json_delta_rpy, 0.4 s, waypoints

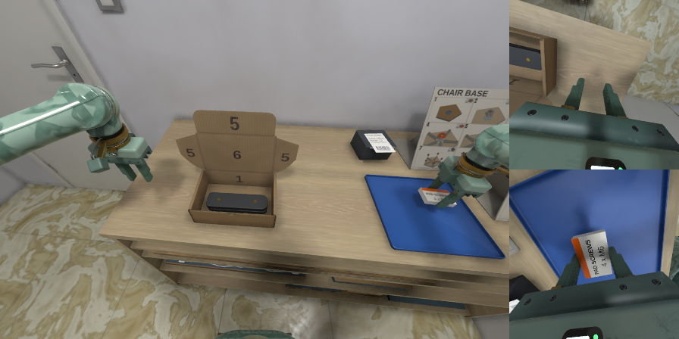R 498 -566 73, -1 0 -100, -99 15 1, 51. L 497 312 168, 1 0 -100, 7 100 0, 36. Base. Head 0 48. Camera 164 0 564, 67 0 -74, 0 -100 0

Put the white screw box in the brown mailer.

{"right": {"position": {"x": -1.0, "y": 141.7, "z": 21.4}, "rotation": {"roll": -0.1, "pitch": -0.1, "yaw": 1.8}, "grip": 0.44}, "left": {"position": {"x": -0.1, "y": 0.1, "z": 0.1}}, "base": {"forward": 0.0, "left": 0.1, "turn_left": 0.0}}
